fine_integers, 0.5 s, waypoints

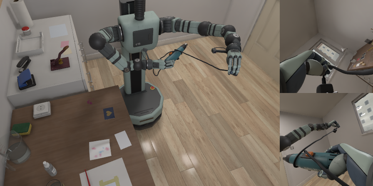R 420 76 267, -20 96 -21, 89 27 37, 37, tips 3 9 103, 19 59 105, 9 58 106, -9 57 102. L 764 187 435, 69 -34 -64, -49 42 -76, 0, tips 11 -47 99, 17 -36 103, 4 -31 99, -10 -38 103. Camera 1254 -400 1025, -64 21 -74, 32 95 0
41978,7625,26729,-9201,-17417,-12166,3748,332,880,10300,1907,5938,10532,908,5838,10609,-860,5719,10186,76444,18666,43498,-11216,21893,-9340,0,1139,-4726,9870,1749,-3630,10287,441,-3102,9897,-1049,-3815,10256

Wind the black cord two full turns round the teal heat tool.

44243,4135,40059,-8500,-16263,-13337,2232,2187,7267,6310,1654,2390,8724,380,3460,9493,-1010,4960,9956,76625,21667,29485,-11840,22460,-9603,0,2254,-8305,6039,1357,-809,8038,514,-2510,9490,-1046,-3800,10248
